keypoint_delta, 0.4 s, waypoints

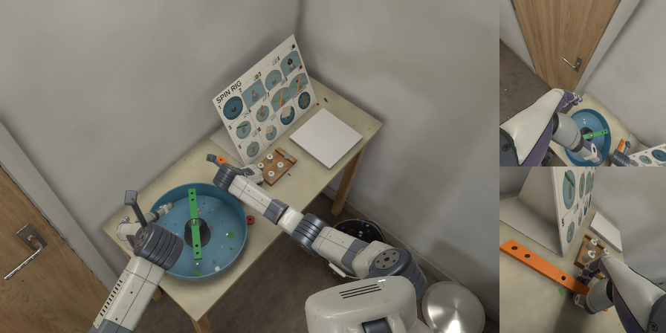R -2 1450 815, 0 100 1, 74 -1 68, 18, tips 15 30 124, 24 63 126, 7 63 125, -10 40 61, -21 40 55. L -234 978 469, 17 63 76, 89 -42 15, 96, tips 15 12 123, 21 -106 124, 4 -106 125, -13 -107 122, -28 -104 102. Camera 1470, 0 85 52, 100 0 0

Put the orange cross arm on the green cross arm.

R486437477510500509482501495t503523491i498487496m499488495r500501496l500501497 L500500500
